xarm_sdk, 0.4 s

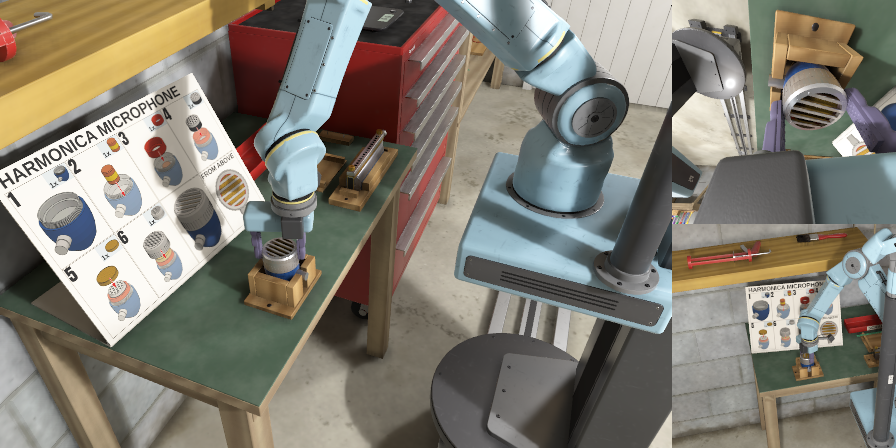R 423 307 89, 0 -1 -100, 93 36 0, 58. Base. Camera 90 904 667, 32 -72 -61, -92 -40 -1
arm.set_servo_cartesian([423.0, 306.5, 88.7, -179.8, 0.3, 111.0])
arm.set_gripper_position(682)
base.move(0.0, 0.0, 0.0)

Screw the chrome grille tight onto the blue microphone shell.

arm.set_servo_cartesian([424.8, 329.8, 88.6, -179.9, 0.6, 63.6])
arm.set_gripper_position(609)
base.move(0.0, -0.2, 0.0)
